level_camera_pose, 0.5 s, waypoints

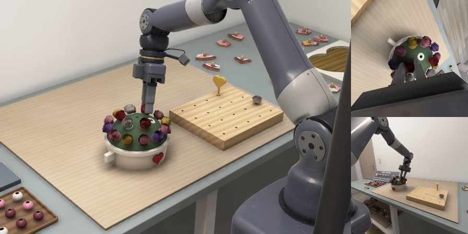R -50 748 1352, -8 93 -35, 30 -31 -90, 26. Base. Camera 881, 2 50 87, 100 -3 0
R488687588492593465530469410026 B500500500

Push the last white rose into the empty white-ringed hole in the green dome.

R491680592493594467529470409031
